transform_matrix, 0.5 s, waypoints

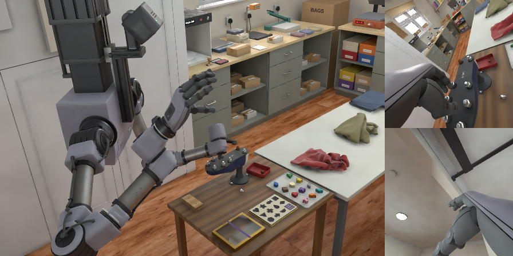R 429 -272 830, 91 40 9, 0 -23 97, 96, tips 15 -12 123, 26 105 124, 5 106 125, -16 106 122, -40 102 103. L 406 394 232, -10 11 -99, -9 -99 -10, 31, tips 15 -24 124, 23 -70 125, 5 -70 125, -11 -40 67, -27 -38 59. Base. Camera 514 -1243 1232, -13 88 -46, 99 11 -7
right matrix: -0.407 0.000 0.914 0.429 0.889 -0.229 0.396 -0.272 0.209 0.973 0.093 0.830; gripper: 0.096; thumb: 0.015 -0.012 0.123; index: 0.026 0.105 0.124; middle: 0.005 0.106 0.125; ring: -0.016 0.106 0.122; little: -0.040 0.102 0.103
left matrix: 0.991 -0.087 -0.104 0.406 -0.075 -0.991 0.109 0.394 -0.112 -0.100 -0.989 0.232; gripper: 0.031; thumb: 0.015 -0.024 0.124; index: 0.023 -0.070 0.125; middle: 0.005 -0.070 0.125; ring: -0.011 -0.040 0.067; little: -0.027 -0.038 0.059
base: 0.000 0.000 0.000

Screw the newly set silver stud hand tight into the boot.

right matrix: -0.406 0.000 0.914 0.429 0.889 -0.231 0.395 -0.272 0.211 0.973 0.094 0.830
left matrix: 1.000 0.000 -0.004 0.420 0.000 -1.000 0.001 0.378 -0.004 -0.001 -1.000 0.235; index: 0.022 -0.070 0.125
